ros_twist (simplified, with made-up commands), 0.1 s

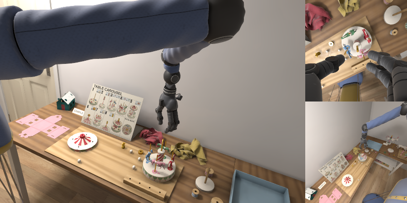R 773 -318 1068, 0 -1 -100, -30 -96 1, 50, tips 0 -37 176, 15 36 178, -15 35 178. Base. Camera 16 -803 1645, 71 54 -45, 64 -76 10

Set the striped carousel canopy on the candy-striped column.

twist: {linear: {x: 0.005, y: 0.002, z: -0.041}, angular: {x: 0.00, y: 0.00, z: 0.00}}
gripper: {position: 0.050}
thumb: {thumb_x: 0.000, thumb_y: 0.000, thumb_z: 0.000}
index: {index_x: 0.000, index_y: 0.000, index_z: 0.000}
middle: {middle_x: 0.000, middle_y: 0.000, middle_z: 0.000}
cmd_vel: {linear: {x: 0.000, y: 0.000}, angular: {z: 0.00}}
